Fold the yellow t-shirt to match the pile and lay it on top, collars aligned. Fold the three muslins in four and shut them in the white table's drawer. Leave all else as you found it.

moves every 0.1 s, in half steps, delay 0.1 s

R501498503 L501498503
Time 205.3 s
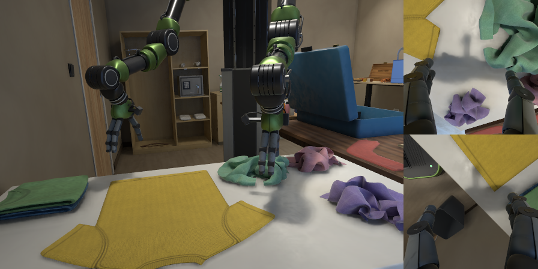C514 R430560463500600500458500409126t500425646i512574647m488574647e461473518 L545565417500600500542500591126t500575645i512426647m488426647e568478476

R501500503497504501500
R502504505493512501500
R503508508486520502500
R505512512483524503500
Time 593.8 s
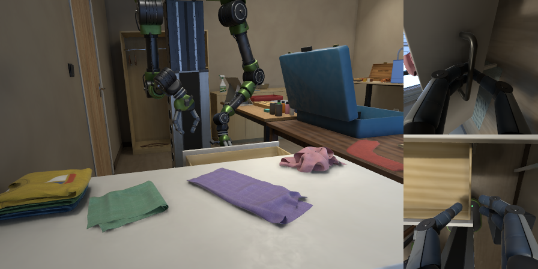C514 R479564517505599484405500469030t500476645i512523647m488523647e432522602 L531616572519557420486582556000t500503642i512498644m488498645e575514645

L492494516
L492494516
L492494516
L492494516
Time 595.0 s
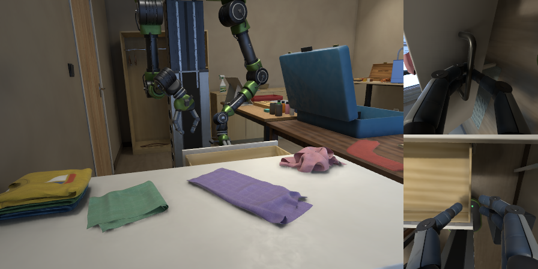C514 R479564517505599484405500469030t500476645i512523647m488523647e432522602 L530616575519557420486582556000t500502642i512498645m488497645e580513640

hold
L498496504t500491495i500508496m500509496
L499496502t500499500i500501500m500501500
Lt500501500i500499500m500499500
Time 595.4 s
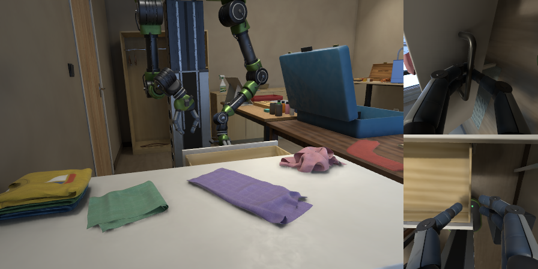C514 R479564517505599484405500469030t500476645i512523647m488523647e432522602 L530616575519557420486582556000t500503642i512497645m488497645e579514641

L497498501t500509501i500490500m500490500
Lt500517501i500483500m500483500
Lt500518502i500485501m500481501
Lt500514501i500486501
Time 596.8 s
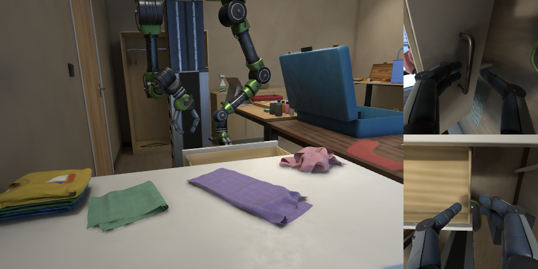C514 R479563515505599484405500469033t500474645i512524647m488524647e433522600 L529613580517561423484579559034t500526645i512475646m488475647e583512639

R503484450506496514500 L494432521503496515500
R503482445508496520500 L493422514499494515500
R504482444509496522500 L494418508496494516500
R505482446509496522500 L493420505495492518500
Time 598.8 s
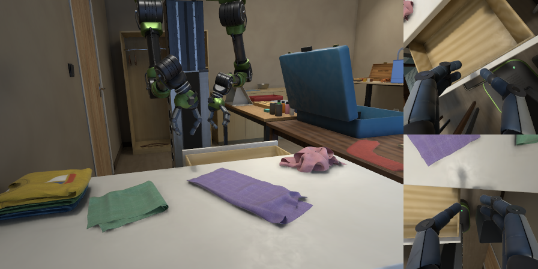C514 R481556480492599489408488463034t500474645i512525647m488525647e445520561 L518568563512584448413534535034t500526645i512475646m488475647e563510665

R504500475 L472480445512470524500
R503500477500496500500 L470480444512472524500
R502502479500496500500 L467482441511472526500
R504502479499496502500 L467482438511472526500
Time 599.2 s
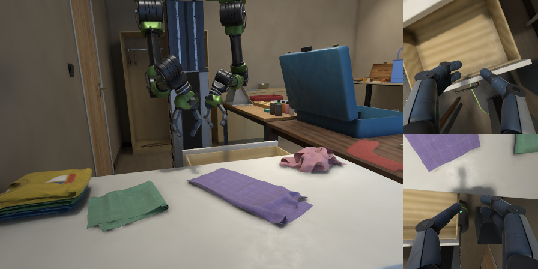C514 R481557475492599489409489460034t500474645i512525647m488525647e446518556 L513565553508590456404518520034t500526645i512475646m488475647e555516656

R504504479499496502500 L465484437510472525500
R504502479500496500500 L464486434511472523500
R504502479500496500500 L464488434511472523500
R504504479502496501500 L462488433511472523500
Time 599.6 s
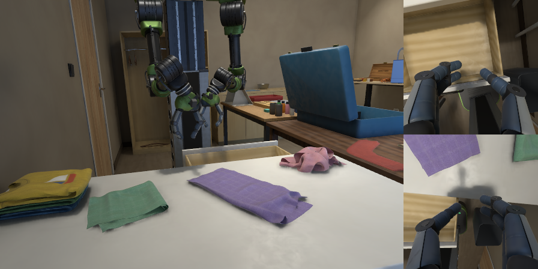C514 R482557471492599489410488457034t500474645i512525647m488525647e447517552 L506563541501593464400502503034t500526645i512475646m488475647e550520644

R504504479500496500500 L461490435511472523500
R503504481500496500500 L459492434511472523500
R502502483500496500500 L458496436510474521500
R502502483502496501500 L457498435509478518500
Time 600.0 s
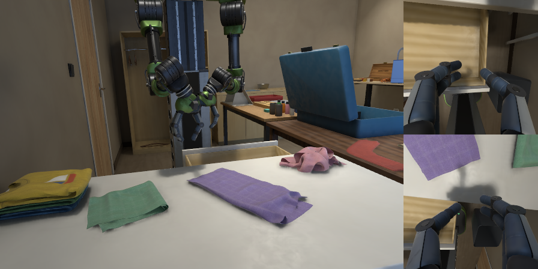C514 R483559467492599489411488455034t500474645i512525647m488525647e448515548 L499561529493595470402488485034t500526645i512475646m488475647e545523632

R502504483503496499500 L455498434508480515500
R503506481503496499500 L453498433508482511500
R502506483503496499500 L450500434507484508500
R501506485504496500500 L449500433507484508500
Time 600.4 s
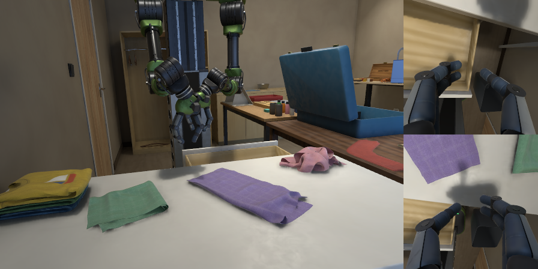C514 R483560464493599491413489453034t500474645i512525647m488525647e449513544 L491561517489596474406481472034t500526645i512475646m488475647e542523619

R503506486 L448502435507486508500
R503506486504498500500 L448500435505486507500
R503508486504498497500 L448502435505486507500
R502506487504496497500 L448502435505486507500
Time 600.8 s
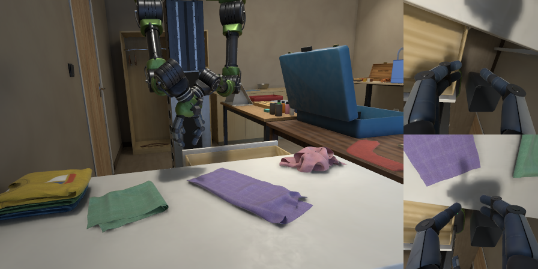C514 R484561461493600493413490451034t500474645i512525647m488525647e450510540 L481562505486597478410479463034t500526645i512475646m488475647e536522606

R501508489503496499500 L447504437505486507500
R502506487503496499500 L449504438505488507500
R501508489503498499500 L450504441505488507500
R503506490503498499500 L454504445506488505500
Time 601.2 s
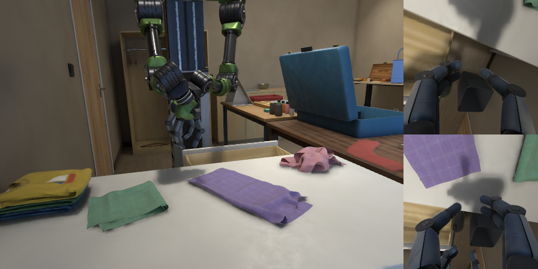C514 R484563458494600495414492449034t500474645i512525647m488525647e450508536 L472563493484597481414477455034t500526645i512475646m488475647e530518593

R503504495 L469502464
hold
hold
hold
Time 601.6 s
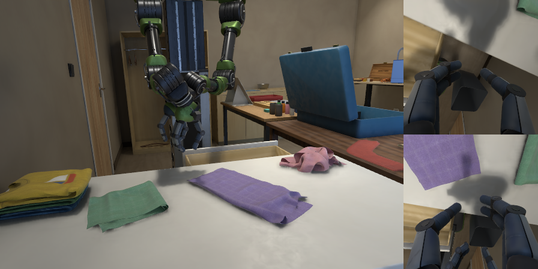C514 R484564457494600496415493448034t500474645i512525647m488525647e451506534 L466564486483597483416477450034t500526645i512475646m488475647e526515584

hold
hold
hold
B503500499
B510498497
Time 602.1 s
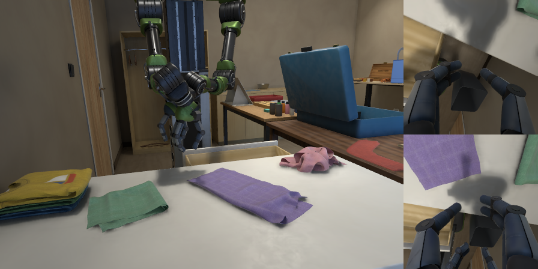C514 R484564457494600496415493448034t500474645i512525647m488525647e451506534 L466564487483597482416476450034t500526645i512475646m488475647e526515585

B520496493
B529495490
B538494487
B545492485
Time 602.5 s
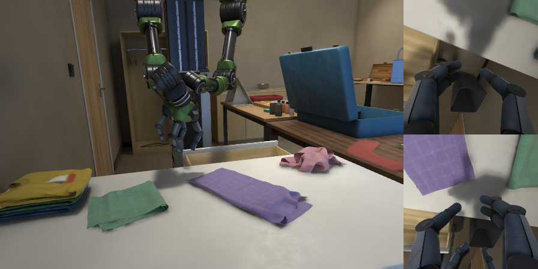C514 R482563450494600496414493450034t500474645i512525647m488525647e450506527 L465563480483597482416476452034t500526645i512475646m488475647e526514576

L500500500 B549491484
B550491483
B549491483
B546492484
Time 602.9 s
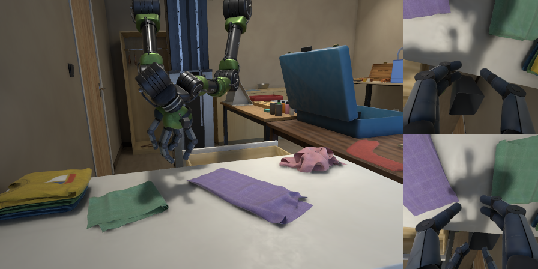C514 R477564428494600497412493454034t500474645i512525647m488525647e449506508 L461564459482597483413476456034t500526645i512475646m488475647e527515553

B541493486
B534494488
B525495491
B515497495
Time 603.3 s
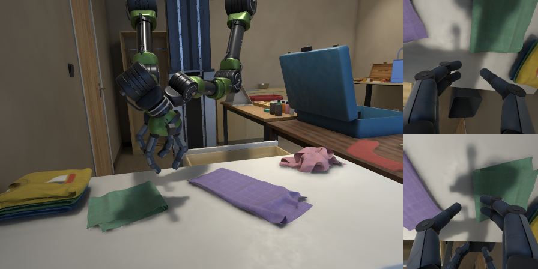C514 R471564411494600497410493458034t500474645i512525647m488525647e446507492 L456564442481597484411476460034t500526645i512475646m488475647e526515534

hold
hold
hold
hold
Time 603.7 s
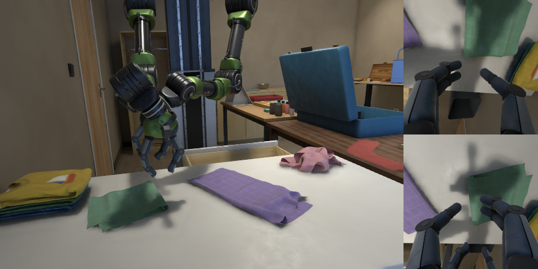C514 R469564407494600497409493459034t500474645i512525647m488525647e445507488 L455564439481597484411476461034t500526645i512475646m488475647e526515530

hold
hold
hold
hold
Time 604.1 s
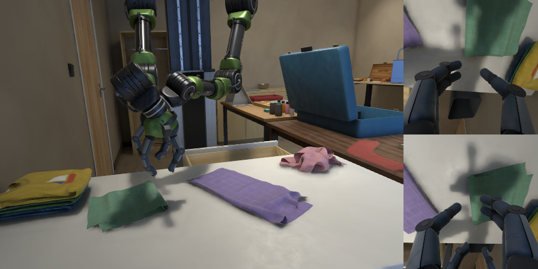C514 R469564407494600497409493459034t500474645i512525647m488525647e445506488 L455564439481597484411476461034t500526645i512475646m488475647e526515529

hold
R501506498499500502500t500501500i500499500m500499500 L500508491501500498500t500505500i500495500m500495500
R499518488498500504500 L498518477504500497500
R497530483497500505500 L497530467506500496500
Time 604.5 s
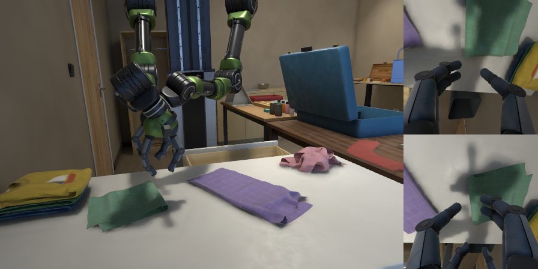C514 R469564407494600497409493459034t500474645i512525647m488525647e445506488 L455564439482597484411477461036t500527645i512474646m488474647e526514529

R497536483497500505500 L495536466507500495500
R498542486497500505500 L497542471507500495500
R497542487497500505500 L497542476507500495500
R497544492 L497546485507500495500
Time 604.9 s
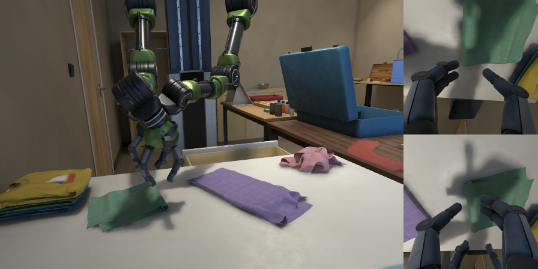C514 R469571404491599496409490459032t500475645i512524647m488524647e446504485 L454571432484598489410481460043t500531645i512471646m488470647e522510521

R498546495 L497546489508500493500
R497544496 L497544496508500493500
R496538498 L496538498505500494500
R497526501 L499524502
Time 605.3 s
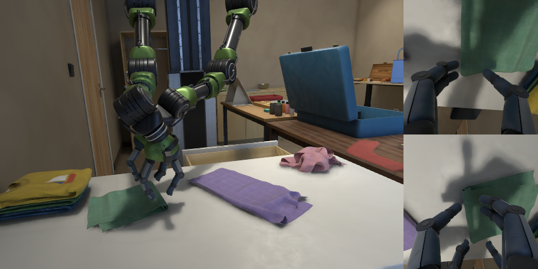C514 R468579402489599495410488459032t500475645i512524647m488524647e447501481 L453579430489599494410487459044t500531645i512470646m488470647e517504513

L501510503501500498500
hold
hold
hold
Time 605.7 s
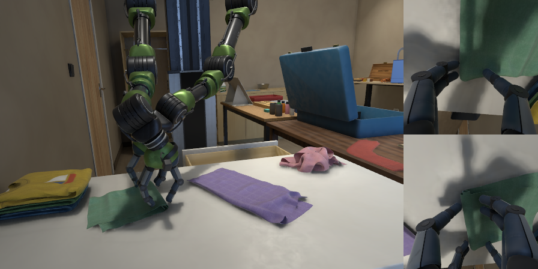C514 R467583402489599495410488459032t500475645i512524647m488524647e447500480 L453583430490599496410489459044t500531645i512470646m488470647e516501511

hold
hold
R503496504
hold
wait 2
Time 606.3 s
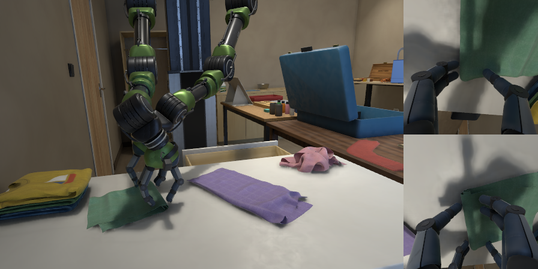C514 R468583402489599495410488459032t500475645i512524647m488524647e447500480 L453583430490599496410489459044t500531645i512470646m488470647e516501511

R503506504 L502506501
R502512505 L502514501
R500512504
L502504501
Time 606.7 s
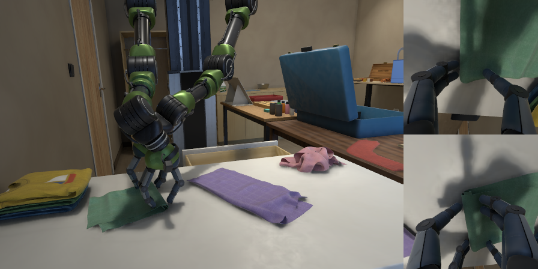C514 R468584402489599495410488459032t500475645i512524647m488524647e447500480 L453585430490599496410489459044t500531645i512470646m488470647e515500510

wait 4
L503498504
hold
hold
R503498504t500505500i500494500m500495500 L504496505t500495500i500504500m500505500
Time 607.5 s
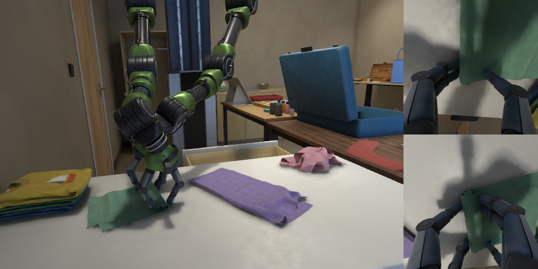C514 R468585402489599495410488459032t500475645i512524647m488524647e447500479 L453585429490599496410489459044t500531645i512470646m488470647e515500509

R504498505 L506496505
Ri500494500m500495500 L506498505t500495500i500504500m500505500
R504498505t500505500i500494500m500495500 L506498505t500495500i500504500m500505500
R504498505i500494500m500495500 Lt500495500i500504500m500505500
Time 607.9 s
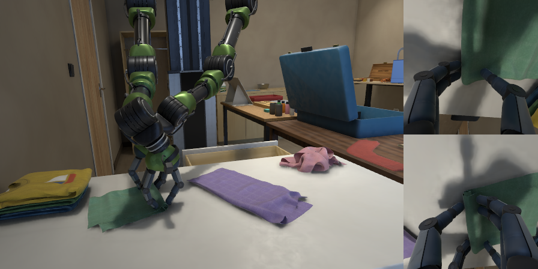C514 R468585402489599495410488459022t500480645i512518647m488519647e447500480 L454585430490599495410489459034t500526645i512474646m488475647e516501510

R504498505t500504500i500494500m500495500 L506498505t500495500i500504500m500505500
R504498505t500505500i500494500m500495500 L506498505t500495500i500504500m500505500
R504498505i500494499m500495500 L508498506t500495500i500504500m500505500
R504498505t500505500i500493499m500494500 L506498505t500495500i500504500m500505500
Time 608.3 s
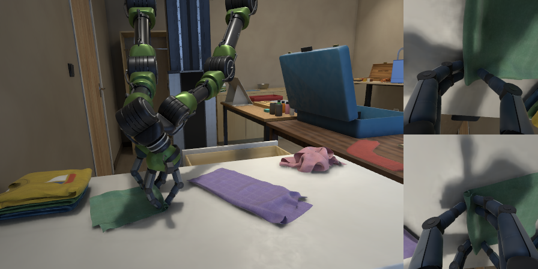C514 R469585403489599495410488459012t500484646i512513648m488514647e447500480 L455585430490599496410489459023t500519645i512479646m488481647e516501511

R504500505t500501500i500492499m500494500 L506500505t500495500i500504500m500505500
R504500505m500493499 L504500505t500495500i500504500m500505500
Rt500502499i500498499m500492499 L504498505t500495500i500504500m500505500
Rm500492499 Lt500495500i500504500m500505500
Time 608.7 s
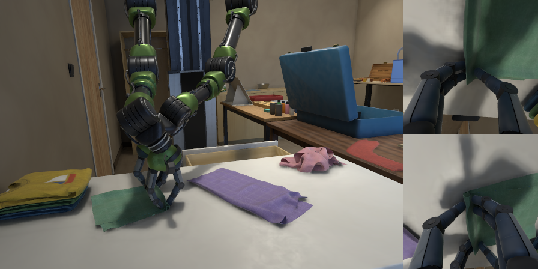C514 R469585403489599495410488459011t500482647i512510648m488510648e447500480 L456585431490599496410489459011t500513645i512484646m488487647e517502512

Rm500492499 Lt500495500i500504500m500505500
Ri500499499m500493499 L503498504t500495500i500504500m500505500
Rt500510496i500491496m500493496 Lt500495500i500504500m500506500
Rt500519491i500484493m500487492 Lt500494499i500505500m500506499
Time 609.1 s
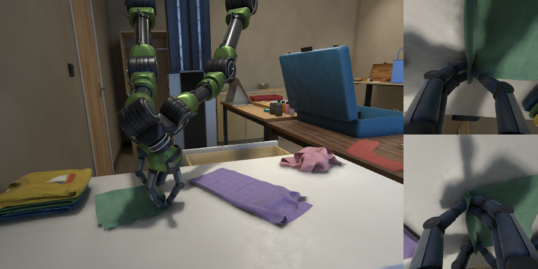C514 R469585403489599495410488459005t500484646i512509647m488504648e447500480 L456585431490599495410489459003t500509646i512487647m488491647e517503512

Rt500524487i500480490m500482489 Lt500498499i500505500m500508499
Ri500482491m500482490 Li500506500m500504499
Li500507499m500504498
Li500507499
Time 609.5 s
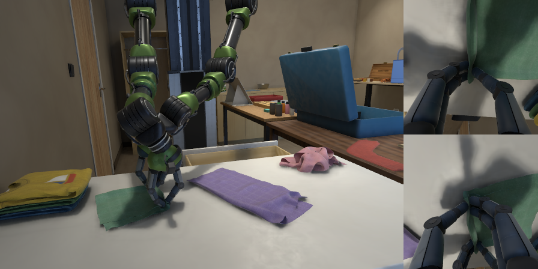C514 R469585403489599495410488459000t500488644i512505645m488504646e447500480 L456585431490599495410489459002t500510647i512490648m488492649e517503512

Li500508499
hold
Li500503498m500504498
Lt500486494i500510495m500511495
Lt500478489i500516492m500518492
Lt500473485i500521489m500522489
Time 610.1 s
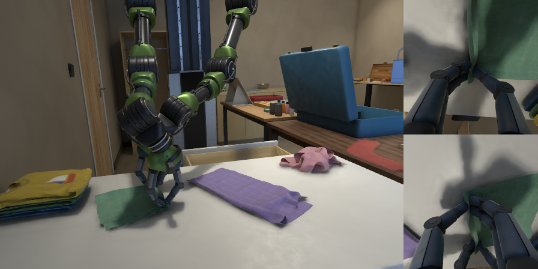C514 R469585403489599495410488459000t500488644i512505645m488504646e447500480 L456585431490599495410489459001t500510646i512493648m488492648e517503512

Lt500473485
Lt500474485
R503496504 L501496503
R501488503 L501488503
R501478503 L499478502
R499468502 L499470502
R499466502 L501466503
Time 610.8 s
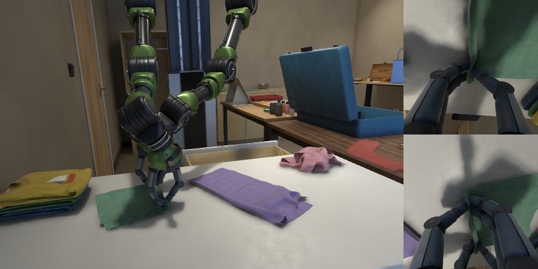C514 R469584403489599495410488459000t500488644i512505645m488504646e447501481 L456584431490599496410489459000t500509646i512493648m488492648e518503513

R499466502 L501466503
R499466502 L499466502
R499466502 L499466502
R499468502 L499468502
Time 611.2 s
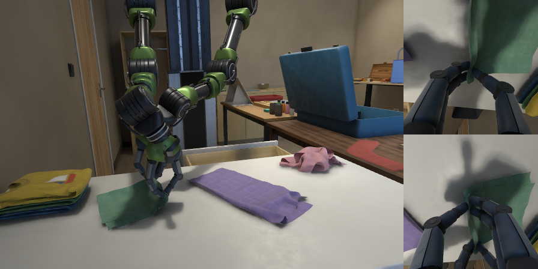C514 R469578403489599495410488459000t500488644i512505645m488504646e447502483 L456578431490599495410489459000t500509646i512493648m488492648e518505514

R501478503 L501478503
R501488503
hold
hold
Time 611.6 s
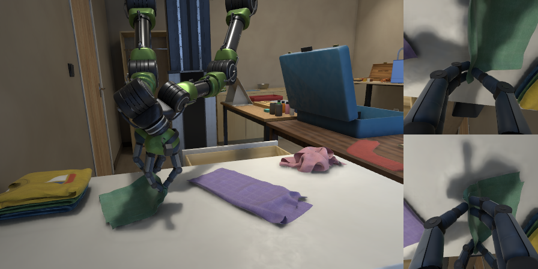C514 R469574403489599495410488459000t500488644i512505645m488504646e447503483 L455574431490599495410489459000t500509646i512493648m488492648e519505515

L501496503
R501490503e501488494 L501490503e497490496
R501478503e501476494 L501478503e497478496
R501462503e501460494 L501462503e497462496
R501448503e502450496 L501448503e499452497
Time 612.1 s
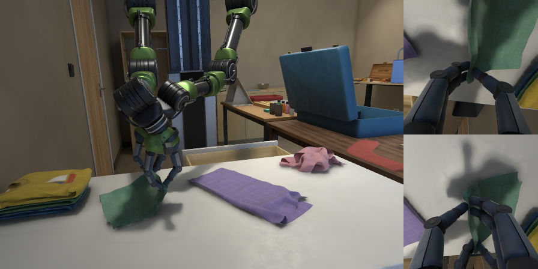C514 R469573403489599495410488459000t500488644i512505645m488504646e447502483 L455573431490599496410489459000t500509646i512493648m488492648e519504515

R503436504e502448496 L501436503e499448497
R503438504e502446496 L503440504e499448497
R503442504e502446496 L503442504e499448497
R501446503e501444494 L503448504e499446497
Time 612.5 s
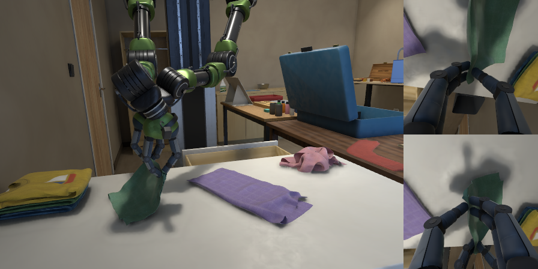C514 R469563403489599495410488459000t500488644i512505645m488504646e447493484 L455563431490599495410489459000t500509646i512493648m488492648e519496515

R501448503e501444494 L502448501e498444495
R501448503e501444494 L501446503e498444495
R501446503e501444494 L501444503e498446495
R501446503e501444494 L501446503e499446497
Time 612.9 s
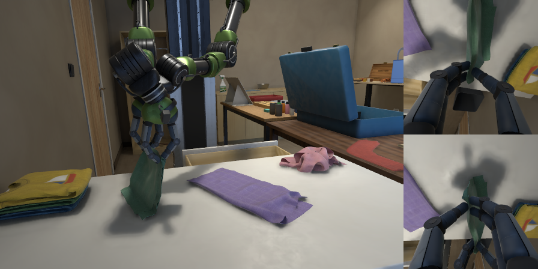C514 R469553403489599495410488459000t500488644i512505645m488504646e447484484 L455553431490599496410489459000t500509646i512493648m488492648e519486515

R501448503e501444494 L501450503e498446495
R501450503e501444494 L501450503e498446495
R502456501e502444492 L501454503e498446495
R504466502e502450492 L503466504e498452495
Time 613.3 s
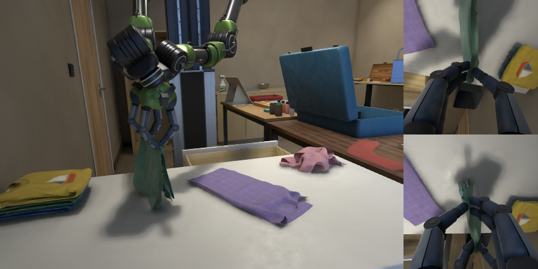C514 R468544403489599495410488459000t500488644i512505645m488504646e446475484 L455544431490599496410489459000t500509646i512493648m488492648e519477515

hold
R503492504
hold
hold
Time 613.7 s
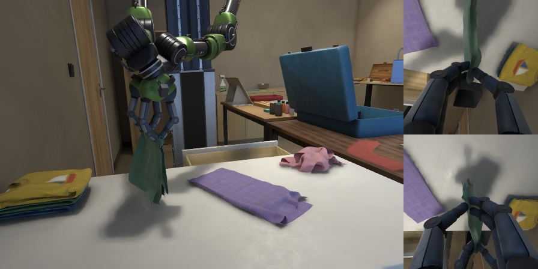C514 R469540403489599495410488459000t500488644i512505645m488504646e447469483 L455540431490599496410489459000t500509646i512493648m488492648e519471515

R501496503
hold
hold
hold
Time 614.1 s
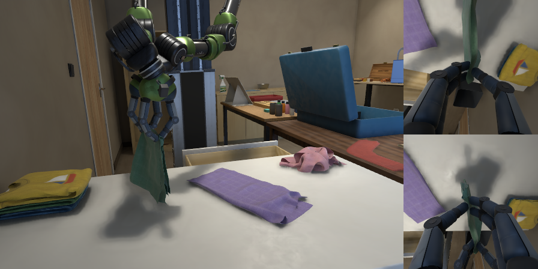C514 R469540403489599495410488459000t500488644i512505645m488504646e447469483 L455540431490599496410489459000t500509646i512493648m488492648e519472515

R506494519503504499500 L510494521497502501500
R510490534505508496500 L520490540494504499500
R513486549505510494500 L527486557491506500500
R515484555506512492500 L531484563491508500500
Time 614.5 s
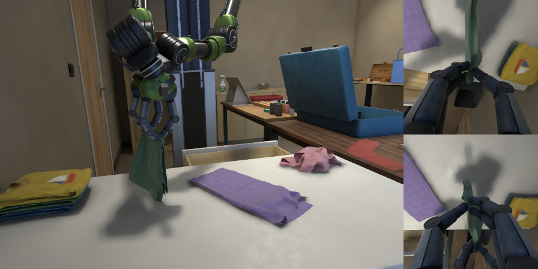C514 R469540405490599497409489461000t500488644i512505645m488504646e446471486 L456540433490599494409489460000t500509646i512493648m488492648e521474519

R517484558509512491500 L533486568491508500500
R519488559509514491500 L535488567491508500500
R521490560509514491500 L537490568489508499500
R522494563508514493500 L538494571491510500500
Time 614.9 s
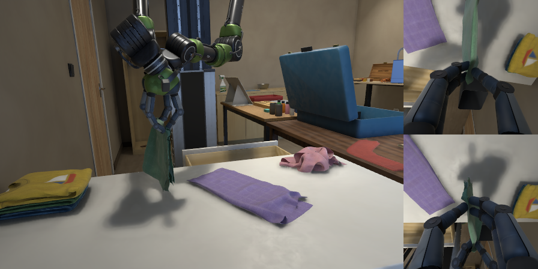C514 R472537415495600502406496467000t500488644i512505645m488504646e445476494 L462537445490599489407486465000t500509646i512493648m488492648e528482532

R526494567505512496500 L541496575495508497500
R532496570503510499500 L544496576497508496500
R537496573500510500500 L548496578498508495500
R538496575500510500500 L550498577498508495500
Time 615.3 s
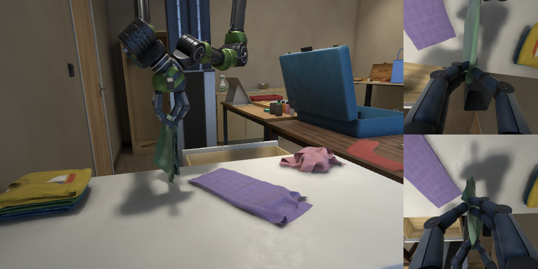C514 R476537426498600505403500475000t500488644i512505645m488504646e445482504 L469537457490598485406486470000t500509646i512493648m488492648e535487545

R540498576500510500500 L551498580501508494500
R540498579500510500500 L551498580501508494500
R540498579498510499500i500484492 L550498582501508494500
R539498583498510499500 L548498583499508493500
